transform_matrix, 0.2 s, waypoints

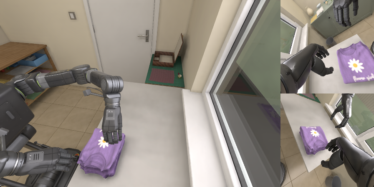R 429 -98 227, 0 5 -100, 81 58 3, 47, tips 15 16 124, 21 78 125, 4 78 125, -12 78 122, -28 80 109. L 594 49 245, 1 6 -100, -14 99 5, 47, tips 15 -15 124, 21 -78 126, 4 -78 126, -13 -78 122, -27 -80 109. Base. Camera 763 -232 749, -11 74 -66, 99 16 1
right matrix: -0.583 0.813 0.004 0.429 0.812 0.582 0.051 -0.098 0.039 0.033 -0.999 0.227; gripper: 0.047; thumb: 0.015 0.016 0.124; index: 0.021 0.078 0.125; middle: 0.004 0.078 0.125; ring: -0.012 0.078 0.122; little: -0.028 0.080 0.109
left matrix: -0.990 -0.143 0.006 0.594 -0.142 0.988 0.056 0.049 -0.014 0.055 -0.998 0.245; gripper: 0.047; thumb: 0.015 -0.015 0.124; index: 0.021 -0.078 0.126; middle: 0.004 -0.078 0.126; ring: -0.013 -0.078 0.122; little: -0.027 -0.080 0.109
base: 0.000 0.000 0.000

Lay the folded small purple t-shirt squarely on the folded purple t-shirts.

right matrix: -0.539 0.842 0.001 0.428 0.842 0.539 0.034 -0.111 0.028 0.019 -0.999 0.238; gripper: 0.048; thumb: 0.015 0.015 0.124; index: 0.021 0.079 0.125; ring: -0.012 0.078 0.121
left matrix: -0.989 -0.146 0.004 0.597 -0.145 0.988 0.054 0.085 -0.012 0.053 -0.999 0.255; gripper: 0.048; thumb: 0.015 -0.016 0.124; middle: 0.004 -0.078 0.125
